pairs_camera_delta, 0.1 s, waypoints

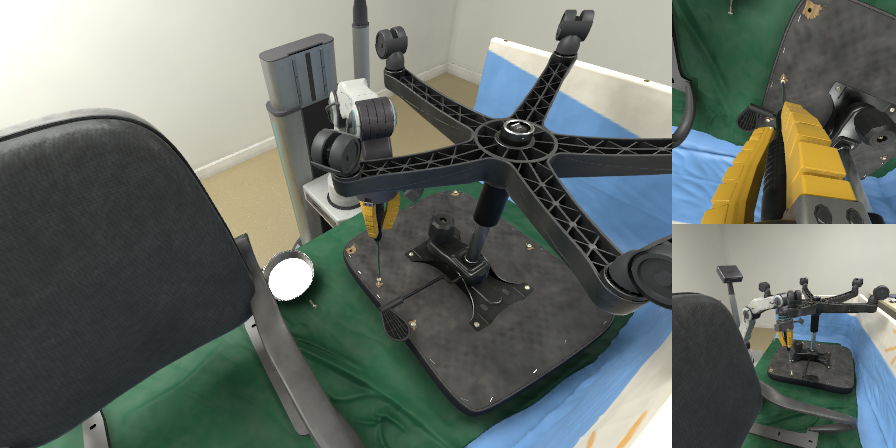R 89 9 712, 11 76 64, 40 -62 67, 16. Camera 1549, -9 -67 -74

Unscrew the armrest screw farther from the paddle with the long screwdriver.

position x=+0 y=+1 z=+2 rotation rx=+0.2 ry=-0.8 rz=-0.6 grip=-12
